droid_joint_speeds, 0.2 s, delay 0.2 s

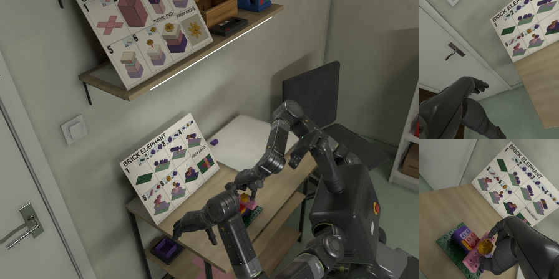R joints 150 8 -88 106 89 -91 97, 468 75 885, 0 0 -100, 100 3 0, 28, tips 15 17 124, 15 76 125, 7 43 71, -10 41 63, -22 40 56. L joints 147 69 -69 93 90 -108 24, 500 412 1015, 0 0 -100, -100 0 0, 96, tips 15 12 123, 21 -106 124, 4 -106 125, -13 -107 122, -28 -104 102. Torso joints 53. Base. Camera 78 1090 2001, 36 -71 -61, -91 -41 -7

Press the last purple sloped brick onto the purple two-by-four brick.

[0.02, 0.02, 0.04, -0.03, 0.03, -0.02, -0.07, 0.71, 0.000, 0.000, 0.000, 0.000, 0.000, 0.000, 0.000, 0.000, 0.000, 0.000, 0.000, 0.005, 0.000, 0.000, 0.000, 0.00, 0.00, 0.00, 0.00, 0.00, 0.00, 0.00, 0.00, 0.000, 0.000, 0.000, 0.000, 0.000, 0.000, 0.000, 0.000, 0.000, 0.000, 0.000, 0.000, 0.000, 0.000, 0.000, 0.000, 0.000, 0.000, 0.00]
